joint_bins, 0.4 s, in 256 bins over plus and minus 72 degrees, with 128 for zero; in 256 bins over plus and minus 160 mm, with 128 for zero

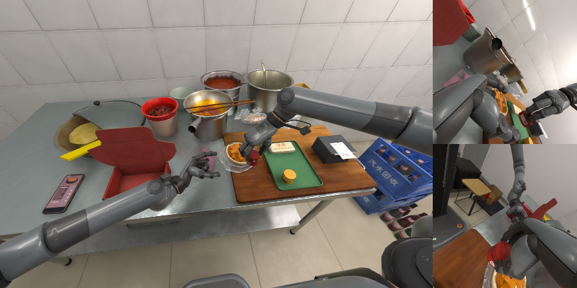R joints 60 79 -62 108 124 -65 -69, 501 -206 162, 2 1 -100, -19 98 0, 38, tips 17 21 123, 26 75 124, 6 76 125, -14 43 56. L joints 28 52 -59 117 127 10 20, 490 -55 141, -2 -100 1, -99 2 12, 53, tips 16 1 123, 28 -93 125, 6 -43 74, -13 -40 66. Torso joints 671. Base. Head -8 46. Camera 130 -12 627, 69 -10 -72, -14 -99 0

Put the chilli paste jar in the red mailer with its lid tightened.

141 96 125 107 124 78 74 61 128 128 128 128 128 128 128 128 128 128 128 128 128 128 128 128 128 128 128 140 128 128 128 128 128 128 128 128 128 128 128 128 129 128 128 128 128 128
